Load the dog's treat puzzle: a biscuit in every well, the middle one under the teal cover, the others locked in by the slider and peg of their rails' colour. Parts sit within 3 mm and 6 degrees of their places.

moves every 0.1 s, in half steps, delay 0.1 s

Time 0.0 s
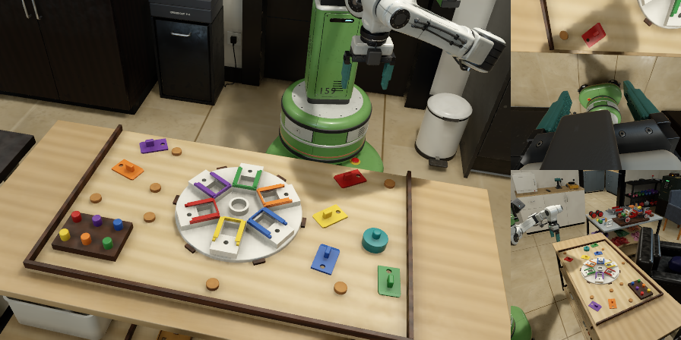C542 R576681532500600500400500501094e649658542

hold
R500496500
R500488500e500488500
R500476500e500476500
R500464500e500466500
R500454500e499458499
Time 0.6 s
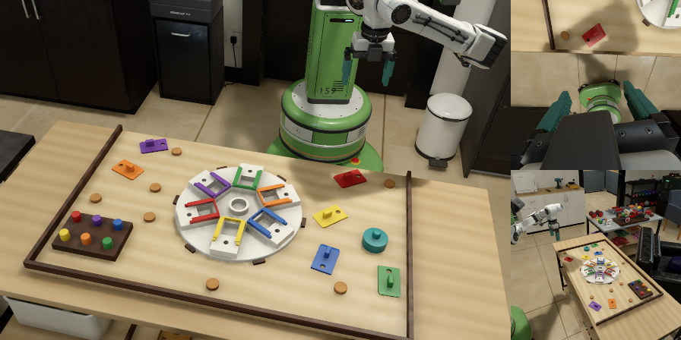C542 R576677532500600500400500501094e649655542

R499450501e499454499
R499452501e500454500
R500452500e500454500
R500456500e500456500
R500460500e501460501
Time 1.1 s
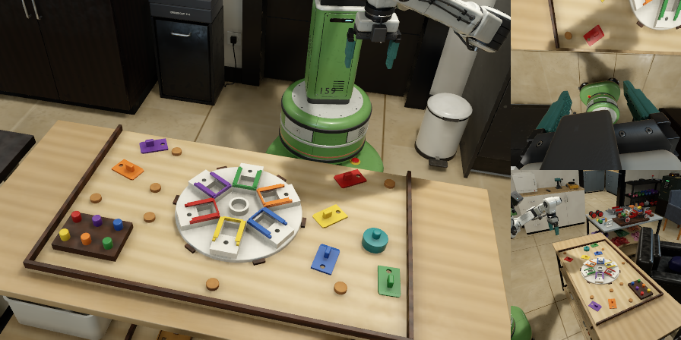C542 R576664532500600500400500501094e649643541

R500456500e500456500
R500454500e500454500
R499456501e500456500
R500458500e500458500
R500462500e500462500
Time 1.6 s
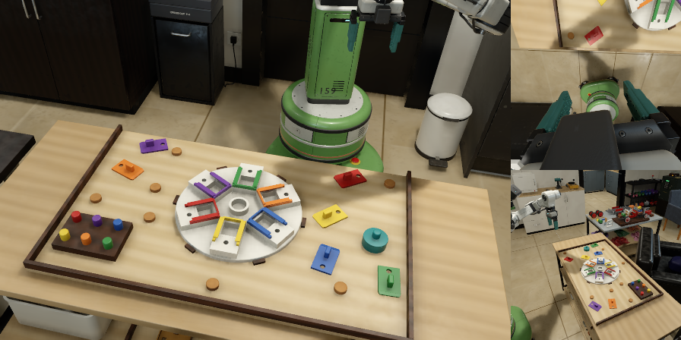C542 R576652532500600500400500501094e649632541

R501466501e501466501
R501460501e501462501
R500458500e500458500
R500460500e499460501
R499464501e500464500
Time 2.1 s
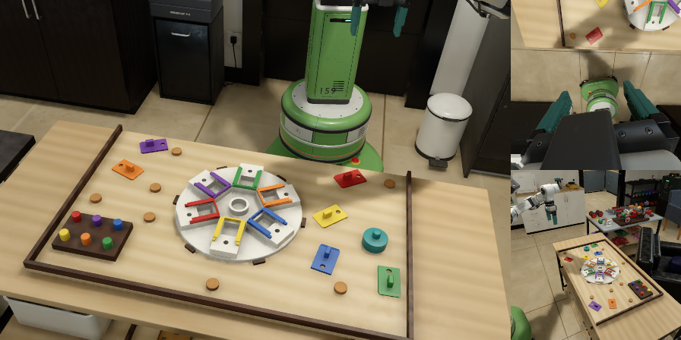C542 R576642532500600500400500501094e649621541

R499470501e501466501
R500482500e501480501
hold
hold
hold
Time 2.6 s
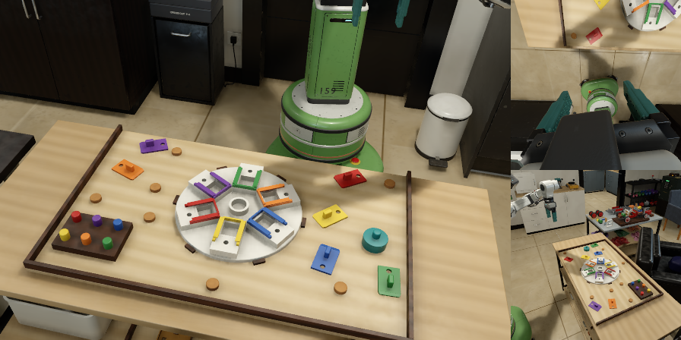C542 R576637532500600500400500501094e649615542

B502499499
B505496498
B510492496
B514488493
B519484491
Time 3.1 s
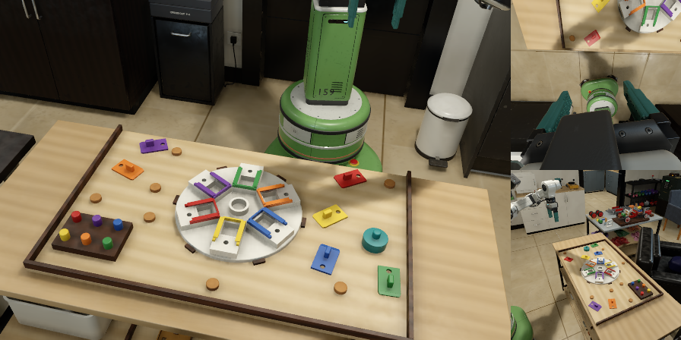C542 R572637529500600500400500502094e646615539

B523481490
B526478488
B529475486
B532473485
B534471484
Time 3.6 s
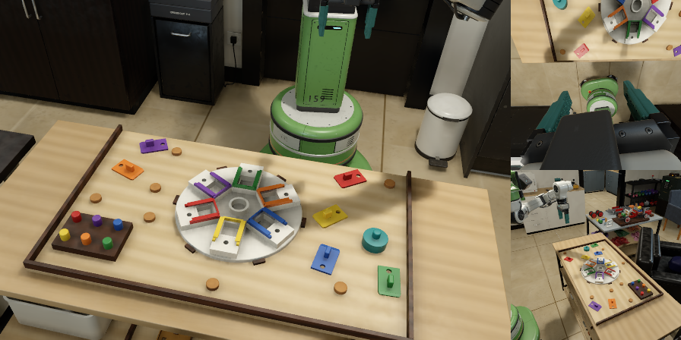C542 R551637516500600500400500507094e628615524

B536469483
B537468483
B538468483
B537469482
B536469483
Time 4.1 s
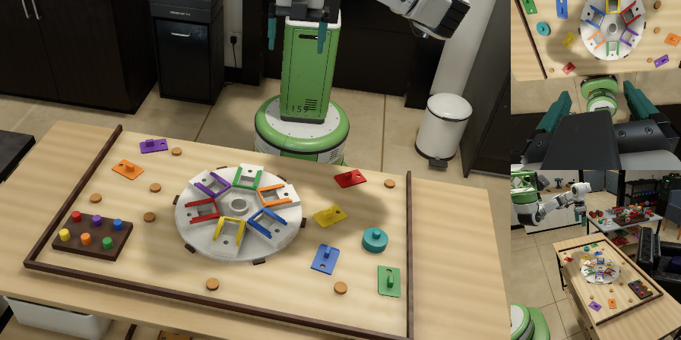C542 R522637499500600500401500513094e599615502

B535470484
B534472484
B531474485
B528476487
B525479489
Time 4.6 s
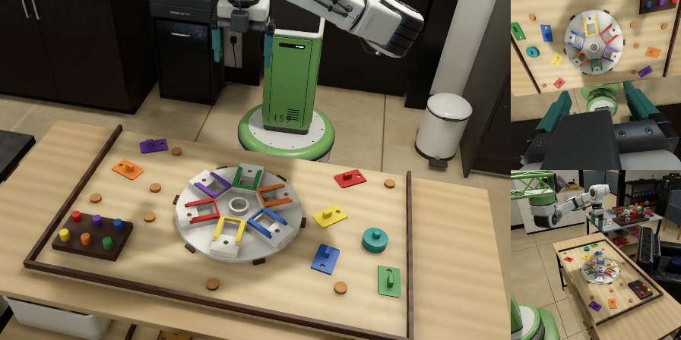C542 R494637485500600500402500519094e570615483

B521483490
B517486492
B513489494
B508493496
hold
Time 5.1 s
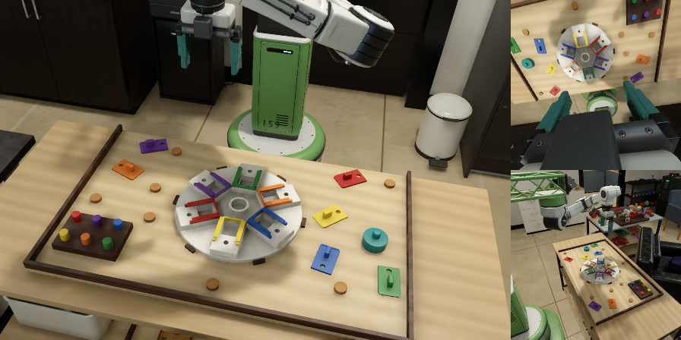C542 R479637479500600500403500522094e553615473

hold
hold
hold
E501501
E513516
E534543
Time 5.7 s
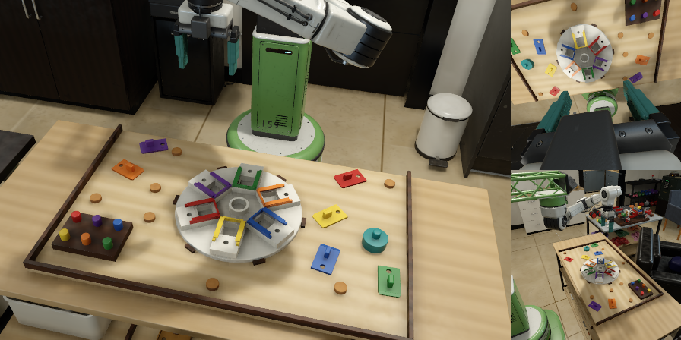C542 R478637479500600500403500523094e552615473

E554568
E560577
E549562
hold
hold
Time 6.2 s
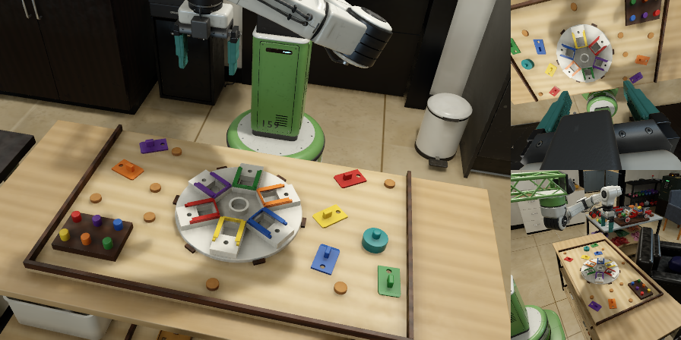C542 R478637479500600500403500523094e552615473

hold
hold
hold
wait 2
R490512503500498500460
R475530504500498500460e491494495
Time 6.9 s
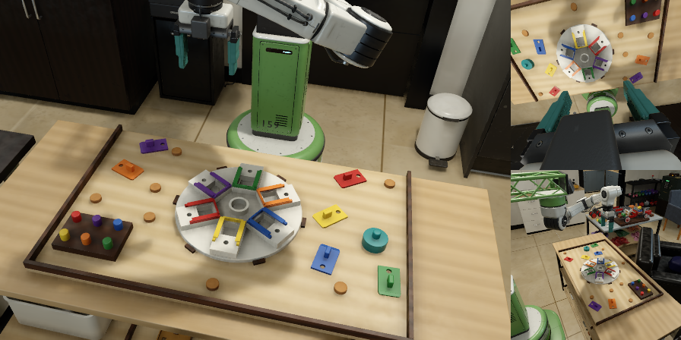C542 R478637479500600500403500523094e552615473

R453558505500496500460e483480491
R434580507500492500500e470462485
R423594510500492500460e454472478
R422600508500492500500
R421600509498492501500
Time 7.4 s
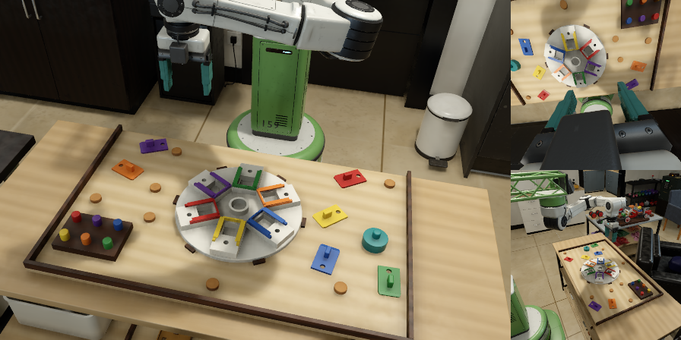C542 R465654480501600500402501518070e545610469

R419602511498492501500e419556478
R419600511500492503500e419556485
R418600509500492503500e423556490
R419600511500492500500e419558495
R419600511500494500500e418568504
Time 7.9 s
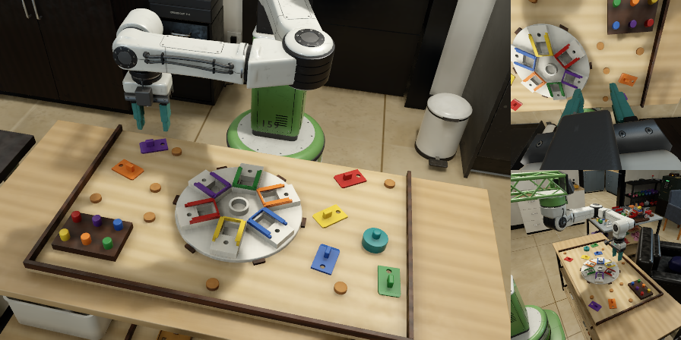C542 R444681483500600500401500510048e524623464

R419600511498494501500e423578513
R419602511498492501500e424570517
R418600509498492501500e424558520
R419600508500492503500e420552525
R421600509501492502500e420552531
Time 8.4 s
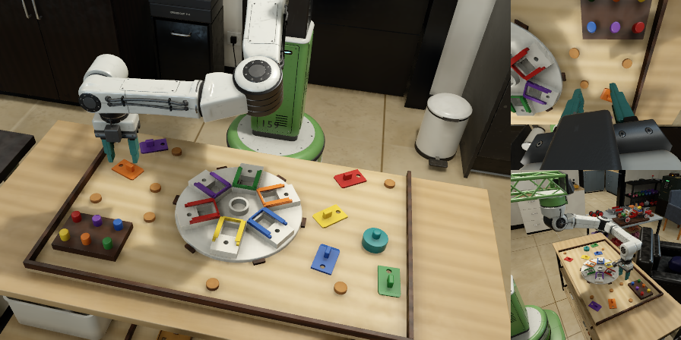C542 R422708485501600500400501504048e502641467

R421598509500492500500e419550536
R429588508498494501500e427542537
R441570506500494503500
R460548504
R474530503498498501500
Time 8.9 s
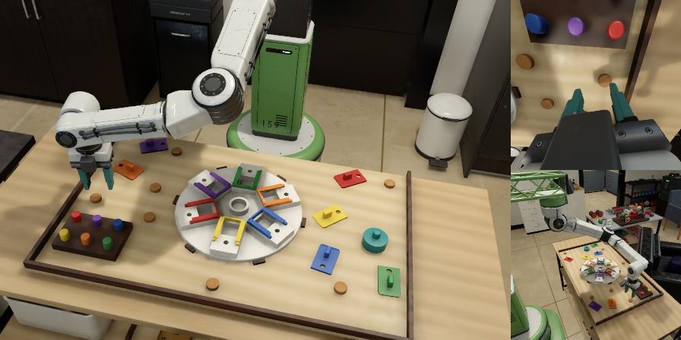C542 R403732487501600500400501497048e482652476

R487512500498498501500
hold
R500498500
hold
R500500500
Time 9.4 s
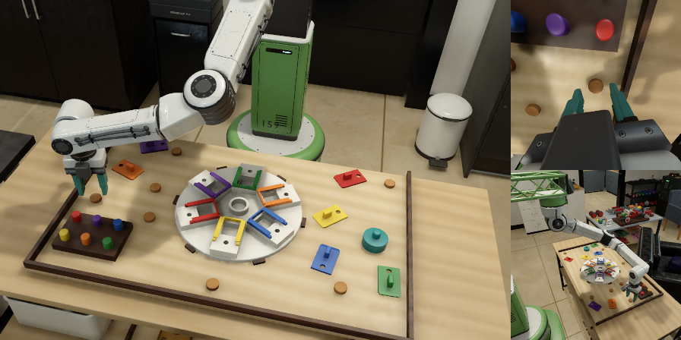C542 R400736488500600500400500496048e479654478

R500510500
R500522500
R500524500
R500520500500500500476
R500512500
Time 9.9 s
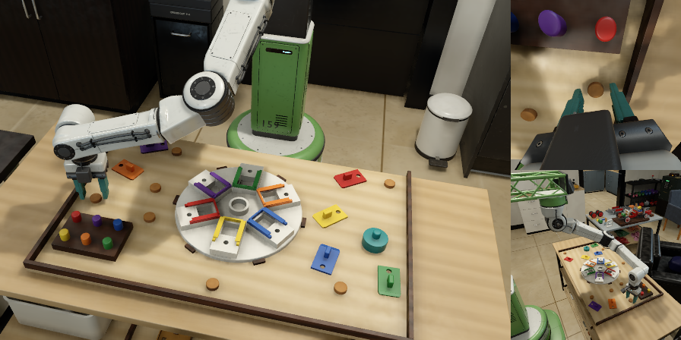C542 R400740488500600500400500496048e478656480

R500506500
hold
hold
hold
hold
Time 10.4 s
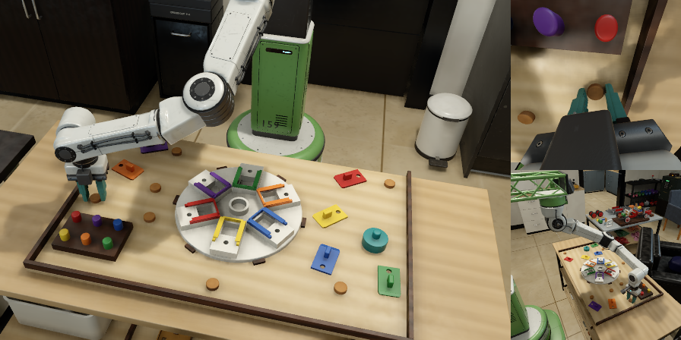C542 R400742488500600500400500496030e478657480

hold
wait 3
R500482500500498500500
R504460499500496500500e508478484
R519426495500494500500e526464469
R542408492500490500500e553460460
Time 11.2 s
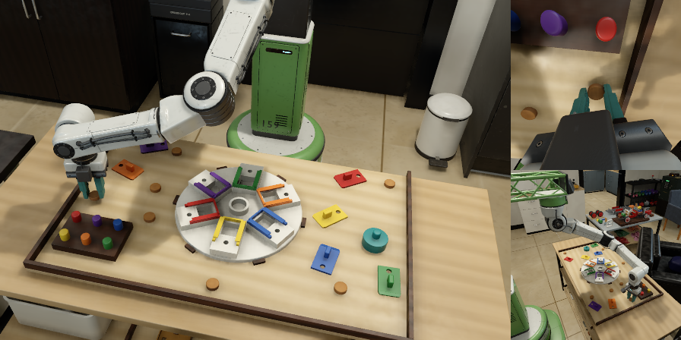C542 R400738488500600500400500495028e479655479

R579426483502488499500e585472463
R613460474502490499500e614488470
R630488471502490499500e630498481
R633502471502488499500e635500493
R633512471502488499500e633498504
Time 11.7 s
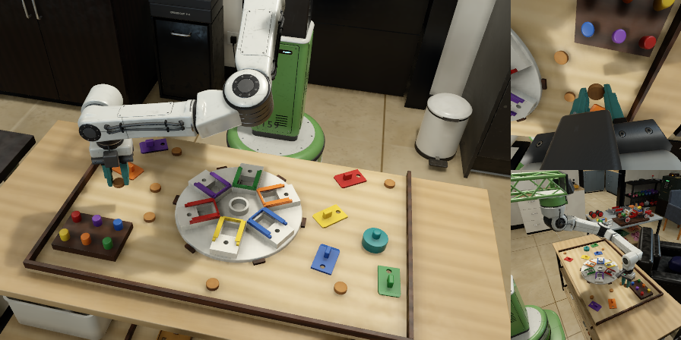C542 R422723482500600500401500486028e503649470

R633518471500490500500e632498515
R633520471500490500500e630496525
R628520472502488499500e623494532
R614518476502490499500e604492535
R593516479499492498500e582490532
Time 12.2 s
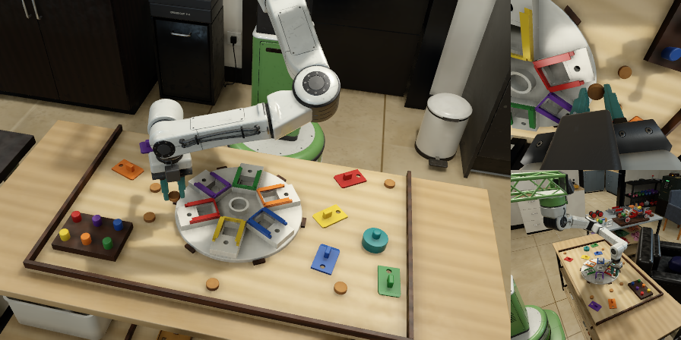C542 R457727475499600500403499475028e538648475

R566510486
R539506492500496500500
R518504496502498499500
hold
hold
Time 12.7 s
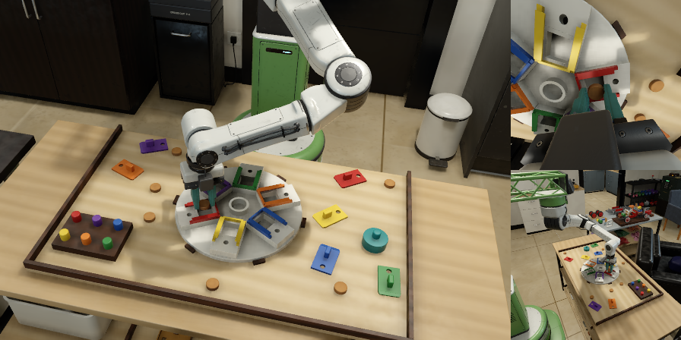C542 R473730471500600500404500471028e552647481

hold
R502506499
R503516498
R502522499
R500522500498500501510
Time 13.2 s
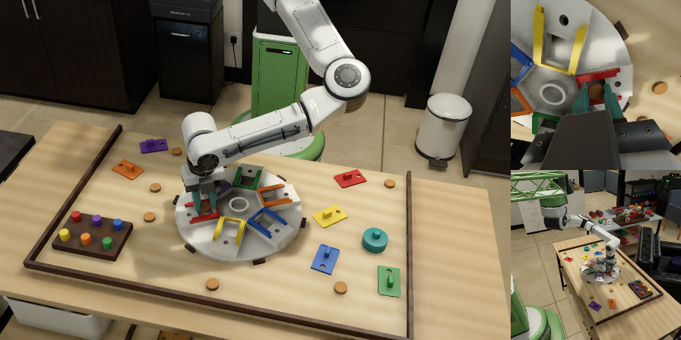C542 R473732471500600500404500471028e551648481

R498516501498500501503
R500508500
hold
R500500500
hold
